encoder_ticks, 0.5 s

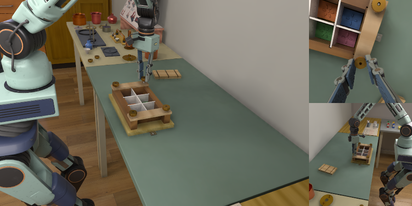R joints 29 43 57 112 -46 52 -159, 465 115 100, 0 0 -100, -53 85 0, 26. Torso joints 372. Base. Camera 98 -815 564, 36 78 -51, 92 -38 6
2379,2534,2697,3324,1520,2635,237,26,372,0,0,2048

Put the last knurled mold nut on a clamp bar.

2372,2540,2686,3327,1515,2627,252,0,372,0,0,2048
